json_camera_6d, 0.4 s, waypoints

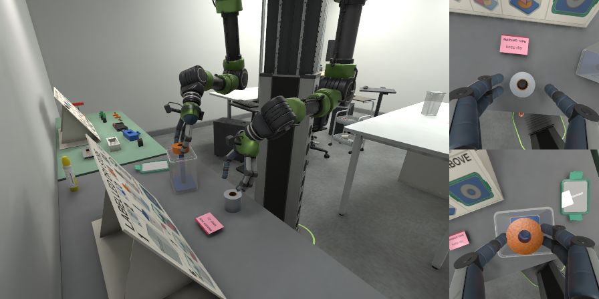R -149 -15 803, -29 92 28, -34 -37 87, 50, tips 0 -34 145, 12 34 146, -12 33 146. L 27 92 700, -34 93 14, -57 -32 76, 67, tips 0 43 146, 12 -41 147, -12 -41 147. Base. Camera 457, -1 -92 -39
{"right": {"position": [-0.149, -0.015, 0.803], "rotation": [-0.896, -0.158, -0.416, -0.337, -0.370, 0.866], "gripper": 0.050, "thumb": [0.000, -0.034, 0.145], "index": [0.012, 0.034, 0.146], "middle": [-0.012, 0.033, 0.146]}, "left": {"position": [0.027, 0.092, 0.700], "rotation": [-0.749, -0.179, -0.638, -0.570, -0.318, 0.758], "gripper": 0.067, "thumb": [0.000, 0.043, 0.146], "index": [0.012, -0.041, 0.147], "middle": [-0.012, -0.041, 0.147]}, "base": [0.000, 0.000, 0.000]}

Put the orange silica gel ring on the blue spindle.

{"right": {"position": [-0.149, 0.000, 0.809], "rotation": [-0.898, -0.148, -0.414, -0.338, -0.371, 0.865], "gripper": 0.035, "thumb": [0.000, -0.026, 0.144], "index": [0.012, 0.026, 0.145], "middle": [-0.012, 0.026, 0.146]}, "left": {"position": [0.027, 0.092, 0.700], "rotation": [-0.749, -0.179, -0.638, -0.570, -0.318, 0.758], "gripper": 0.067, "thumb": [0.000, 0.043, 0.145], "index": [0.012, -0.041, 0.147], "middle": [-0.012, -0.041, 0.147]}, "base": [0.000, 0.000, 0.000]}
